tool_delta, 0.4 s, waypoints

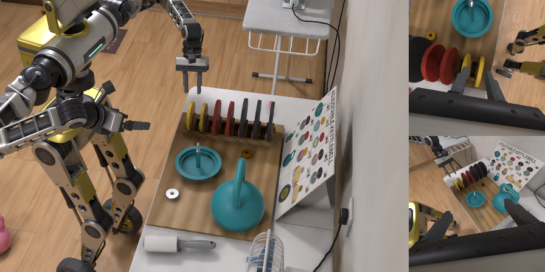R -200 1018 1134, 56 60 58, 78 -13 -62, 110. L -38 1266 1568, 1 92 -40, -98 10 20, 36. Base. Camera 2204, 0 69 72, 100 0 0

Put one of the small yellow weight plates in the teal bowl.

R500500500 L456513543492500497500 B500500500
